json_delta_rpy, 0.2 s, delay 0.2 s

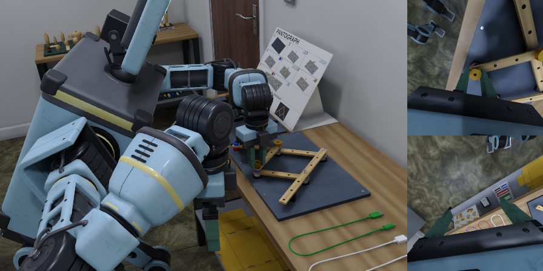R 349 -384 231, 0 -1 -100, 0 100 -1, 110. L 463 81 59, 0 0 -100, 89 45 0, 25. Base. Camera 386 -996 744, -6 88 -48, 100 3 -8

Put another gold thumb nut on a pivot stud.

{"left": {"position": {"x": 0.0, "y": 0.4, "z": -0.6}, "rotation": {"roll": -0.2, "pitch": -0.4, "yaw": -17.5}, "grip": 0.00}}
